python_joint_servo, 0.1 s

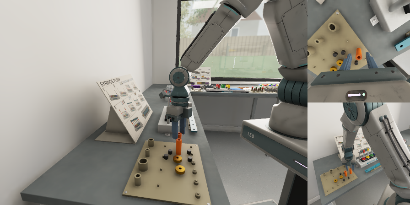R joints -10 31 -26 118 22 37 21, 489 -85 65, -1 0 -100, -78 -63 1, 44. Torso joints 491. Camera 679 421 338, -17 -95 -26, -98 18 -1
arm.servo_j([-0.170, 0.535, -0.446, 2.057, 0.376, 0.642, 0.365])
arm.gripper.move(0.044)
torso.move(0.491)

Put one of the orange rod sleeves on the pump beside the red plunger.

arm.servo_j([-0.168, 0.538, -0.443, 2.058, 0.380, 0.635, 0.362])
